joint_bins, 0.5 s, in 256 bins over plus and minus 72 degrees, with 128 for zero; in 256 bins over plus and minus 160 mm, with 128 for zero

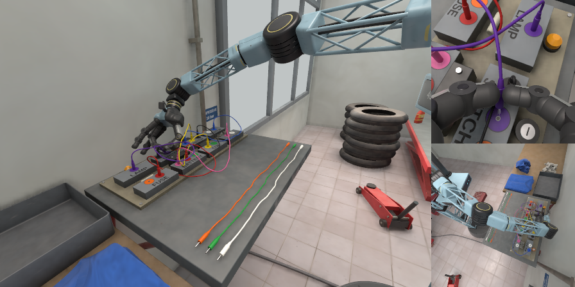R joints 32 87 50 45 -8 76 -21, 904 -34 66, -11 73 -67, 99 14 0, 2, tips 0 -16 159, 30 94 176, 0 9 160, -30 94 176. Torso joints 635. Base. Camera 416 526 378, 39 -84 -39, -92 -40 -5

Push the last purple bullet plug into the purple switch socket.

128 129 128 127 128 128 128 0 128 128 128 128 128 128 128 128 128 128 128 128 128 128 128 128
